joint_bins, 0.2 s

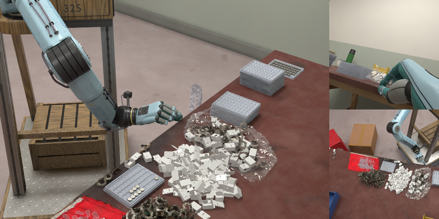R joints -22 98 25 109 -54 -96 -19, 465 438 2, 8 90 -43, 38 37 85, 0, tips 16 47 123, 17 58 124, 7 45 63, -10 42 57, -22 42 51. Torso joints 648. Camera 1724 239 901, -82 10 -56, 11 99 1

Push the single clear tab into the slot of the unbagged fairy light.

129 124 129 134 129 127 126 0 128 124 129 128 132 130 128 128 128 128 128 128 128 128 128 128
